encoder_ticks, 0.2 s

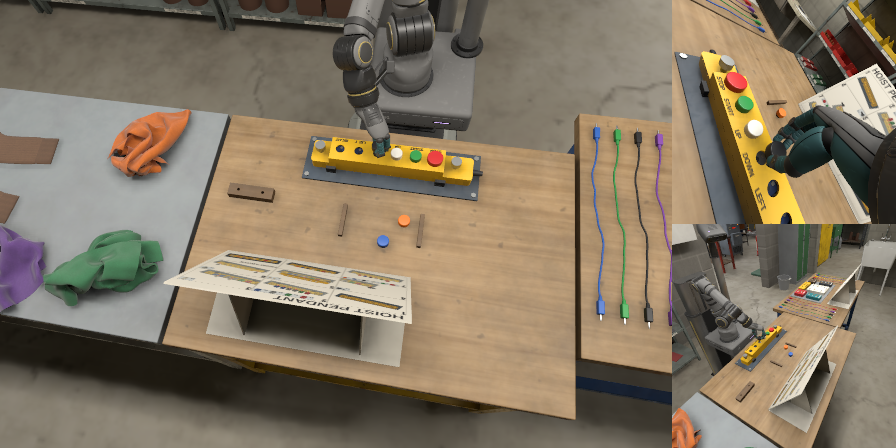R joints -20 -22 -36 128 19 45 -57, 383 -36 103, -1 1 -100, 87 49 0, 18, tips 12 23 104, 20 53 106, 4 54 105. Torso joints 389. Base. Camera 956 25 1035, -37 -12 -92, -16 98 -7
1824,1802,1642,3503,2268,2563,1403,18,12,23,104,20,53,106,4,54,105,389,0,0,2048

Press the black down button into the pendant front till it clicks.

1822,1806,1632,3526,2274,2541,1386,3,15,47,95,18,39,101,5,43,101,389,0,0,2048
